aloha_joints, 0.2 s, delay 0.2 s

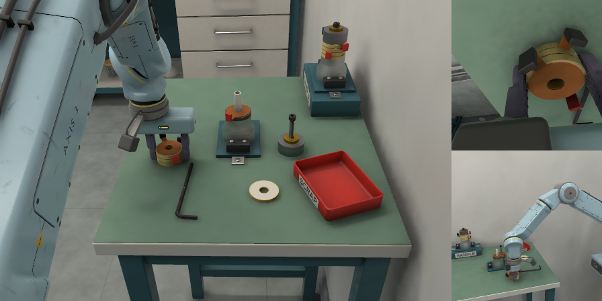R joints 8 53 11 83 -27 53 -7, 659 -12 16, -1 0 -100, 1 -100 0, 49. Torso joints 536. Camera 7 -191 504, 80 6 -60, 5 -100 -4
[0.136, 0.931, 0.199, 1.445, -0.468, 0.926, -0.116, 0.69, 0.536]

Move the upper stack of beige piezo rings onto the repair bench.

[0.133, 0.928, 0.196, 1.448, -0.464, 0.926, -0.107, 0.87, 0.536]
